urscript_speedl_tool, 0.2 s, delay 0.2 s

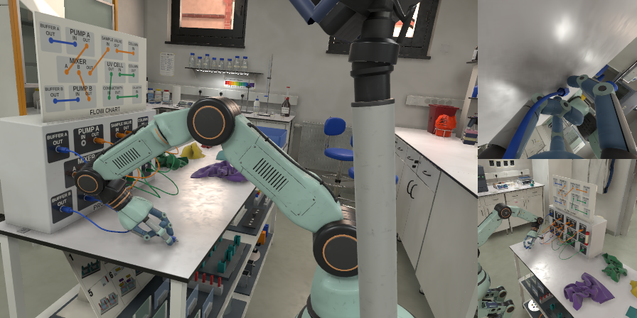R -169 449 775, 68 72 13, 71 -69 14, 38, tips 0 29 103, 23 13 147, -23 13 147. Base. Camera 455, 2 25 97, 100 -8 0

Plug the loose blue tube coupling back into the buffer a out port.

speedl(in_tool([0.000, 0.000, 0.000, 0.00, 0.00, 0.00]), a=5)
rq_move(229)
set_thumb([0.000, 0.000, 0.000])
set_index([-0.091, -0.050, -0.030])
set_middle([0.096, -0.055, -0.035])
set_base([0.000, 0.000, 0.00])
